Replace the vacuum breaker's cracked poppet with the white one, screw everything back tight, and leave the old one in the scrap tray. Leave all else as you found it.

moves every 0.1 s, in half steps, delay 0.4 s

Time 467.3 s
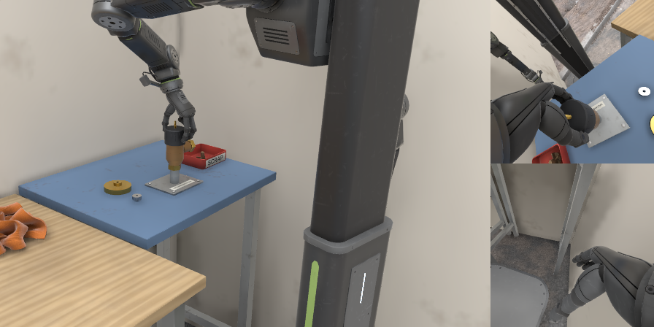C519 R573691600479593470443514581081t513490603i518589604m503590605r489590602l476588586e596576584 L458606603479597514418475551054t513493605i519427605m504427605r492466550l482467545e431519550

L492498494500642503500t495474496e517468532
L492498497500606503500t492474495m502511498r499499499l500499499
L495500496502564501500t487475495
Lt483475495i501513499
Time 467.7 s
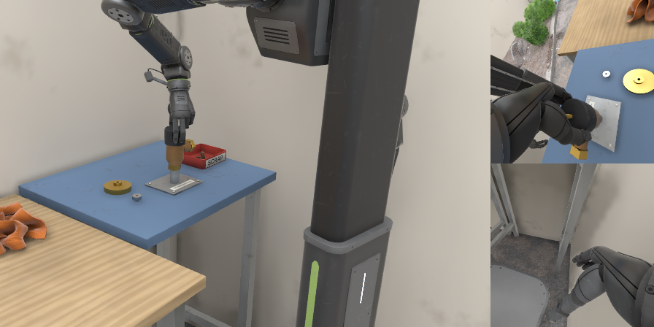C519 R573691600479593469443514581081t513490603i518589604m503590605r489590602l476588586e595576584 L459606603495597525478474594053t518493605i519427605m504429605r492466548l482466544e435516558

Lt481475495i501511499m503512498r500499499
Lt480476495
hold
Lt487480498i501508500m501509499
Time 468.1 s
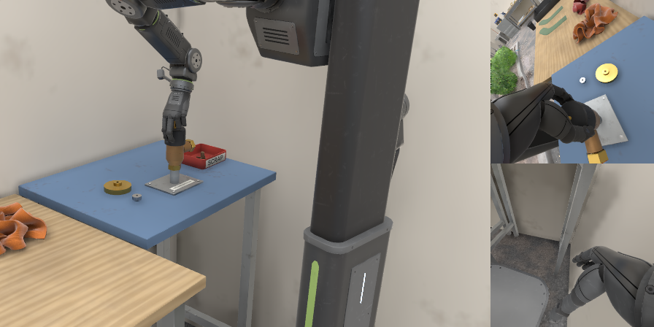C519 R573691600479593469443514581081t513490603i518589604m503590605r489590602l476588586e596576583 L457606603508597524528475593050t524491604i519429605m504429605r491465547l482465543e437512562

Lt494494500i500502500m500503500
L505498496503502502500t500501500i500499500m500499500
Li499499500m500499500
L504494498502498501500t498501500i499498500m500498500
L504478498t497502500i500498500m500497500
L501456498t495506500i500494500m500494500r500501501l500500501
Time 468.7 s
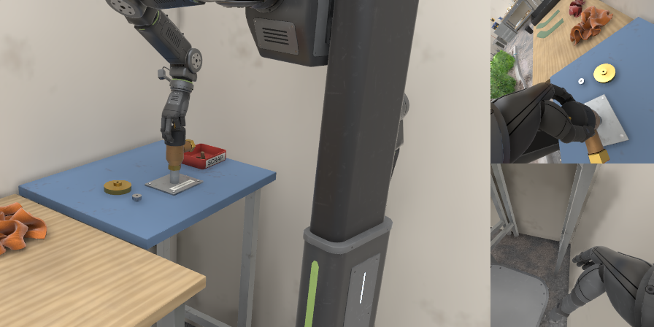C519 R573691600479593470443514581081t513490603i518589604m503590605r489590602l476588586e596576583 L457606603509597523530475592050t525492604i520429605m504429605r491464547l482465543e437512562

L496432495503492500500t491512500i500490500m501490500r500503503e489438492
L488420489503478500500t490516499i500486499m501486500r500501505l501502504e488424486
L472428477502448501500t492512499r500501504l500501503e477436471
L458448470500416500500t495505499l501501505e468462452
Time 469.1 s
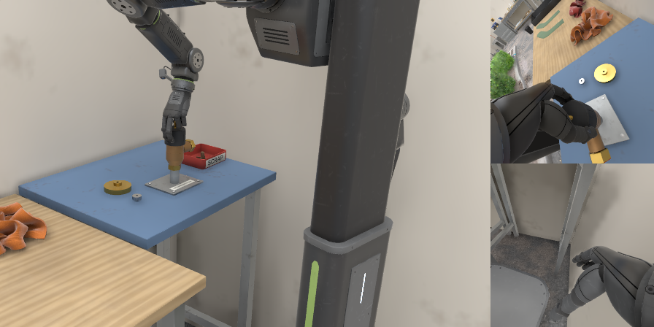C519 R573691600479593470443514581081t513490603i518589604m503590605r489590602l476588586e596576583 L458605603508597523530475592055t526494604i519427605m504426605r491464547l482465543e437512562

L450472464500388500500r500499503e462488440
L448492463500372500500r500499503l501501502e462504436
L451506465500362500500t499500500l500500501e463520429
L455516467498358499500i501500500l500500501e464528427
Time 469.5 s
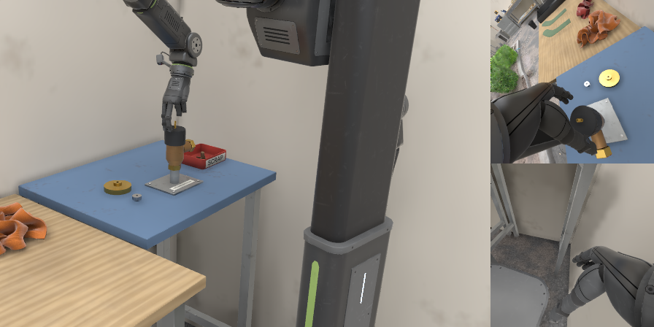C519 R573691600479593470443513581081t513490603i518589604m503590605r489590602l476588586e595576584 L457594601506597525521474594081t516510603i519412605m505412605r492466551l482466546e435502560

L453524469498358499500r500501501l500500501e468528425
L454528472500358500500e471522425
L453530473500358500500e475522425
L453532476500356500500
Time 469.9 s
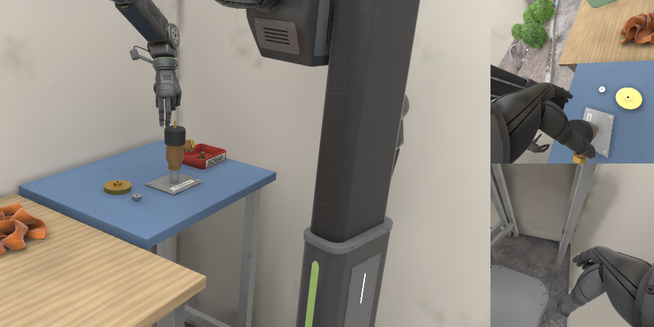C519 R573691600479593470443513581081t513490603i518589604m503590605r489590602l476588586e596576584 L449591596489596524462474588081t513511603i519411604m505411605r492466554l482467549e429501550

L455534477500356500500
L455538477500356500500e484526419
L455540477500358500500e488524427
L456542478503358500500e491526430
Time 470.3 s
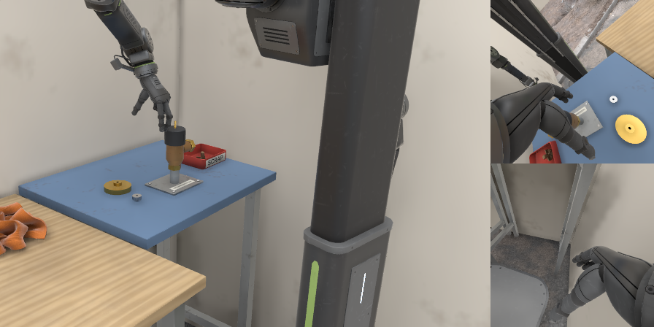C519 R573691600479593470443513581081t513490603i518589604m503590605r489590602l476588586e595576584 L441595592476596510411474537081t513511603i520411604m505411605r492466555l482467550e424505539

L457542481503358500500e495526435
L458546482503358500500e499532440
L457548484502358501500e501530454
L461550486502358501500e503532468
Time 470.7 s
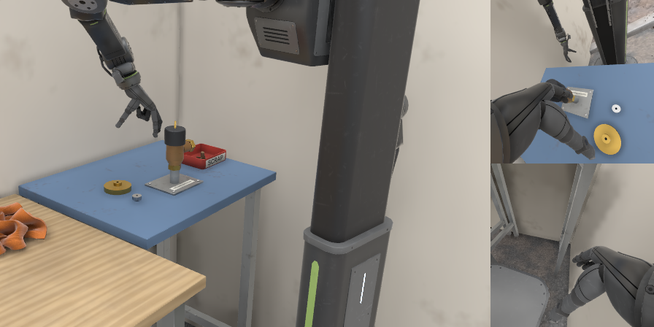C519 R573691600479593470443513581081t513490603i518589604m503590605r489590602l476588586e595576584 L434601588476596489410473465081t513511603i520411604m505411605r492466555l482467550e422509527

L464550489502358501500
L465552490506358499500
L467554491512356497500
L467556491523358492500
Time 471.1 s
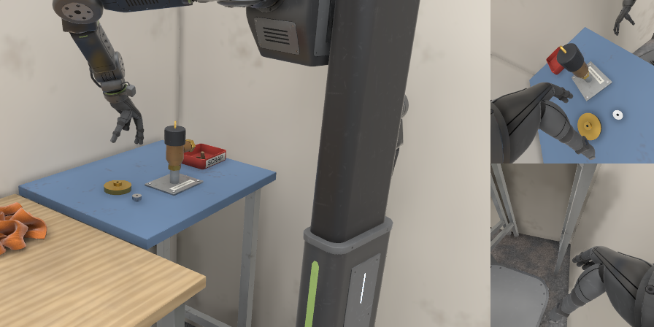C519 R573691600479593470443513581081t513490603i518589604m503590605r489590602l476588586e595576584 L428608584489596475460473412081t513511603i520411604m505411605r492466555l482467550e421513518

L473558490539362491500
L477562491553370491500
L484562491561388497500e553602440
L491562496562410503500e559600452
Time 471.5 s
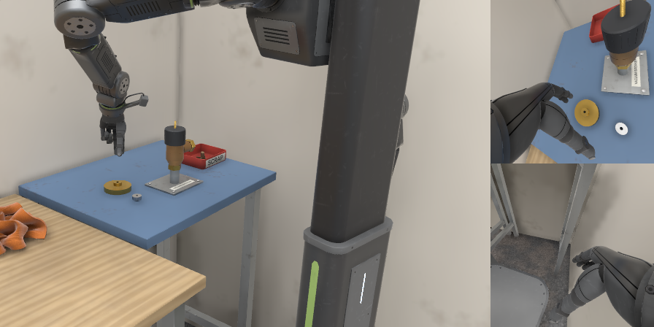C519 R573691600479593470443513581081t513490603i518589604m503590605r489590602l476588586e595576584 L423616582510596475531473409081t513511603i520411604m505411605r492466555l482467550e423521514

L496554502550438506500
L501546506534462507500
L503532507
L502518504509492504500
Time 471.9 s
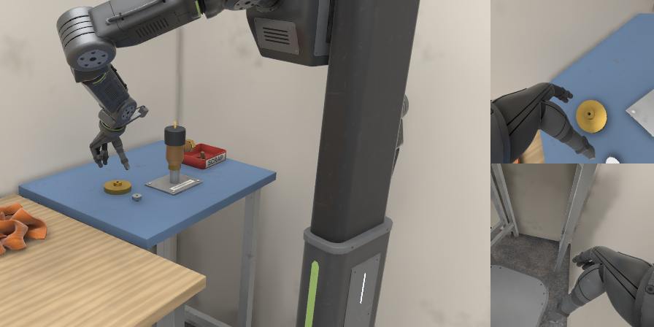C519 R573691600479593470443513581081t513490603i518589604m503590605r489590602l476588586e595576584 L420625582522597510583487446081t513511603i520411604m505411605r492466555l482467550e429535505

L500508503
hold
hold
hold
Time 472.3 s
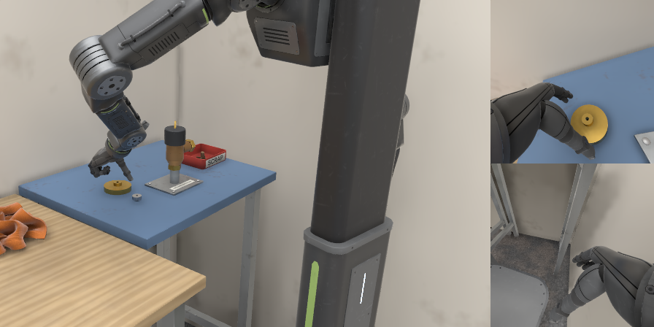C519 R573691600479593470443513581081t513490603i518589604m503590605r489590602l476588586e596576584 L420633584513593535595499469081t513511603i520411604m505411605r492466555l482467550e436546502

hold
hold
hold
hold
L500500500
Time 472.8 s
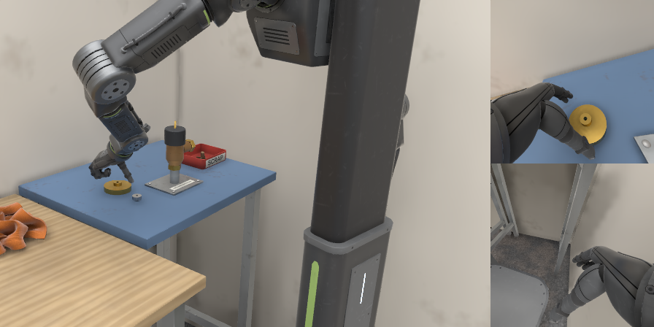C519 R573691600479593470443513581081t513490603i518589604m503590605r489590602l476588586e596576584 L420634584511592537596500471081t513511603i520411604m505411605r492466555l482467550e437547502

hold
hold
L503518510501500498500
L506534516
L508544520
L507542517
L503530512
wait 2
